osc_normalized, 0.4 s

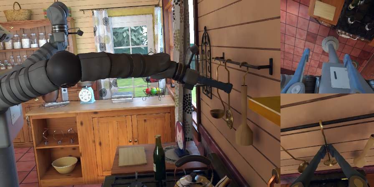R 872 -351 1206, 91 -19 -37, -20 -98 1, 6. L 312 136 1288, 0 0 -100, -6 -100 0, 124. Camera 366 -1252 1382, 21 96 -18, 97 -22 -7

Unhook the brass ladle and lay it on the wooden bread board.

[0.000, 0.000, 0.000, 0.000, 0.000, 0.000, 0.52, 0.000, 0.000, 0.000, 0.000, 0.000, 0.000, -1.00]
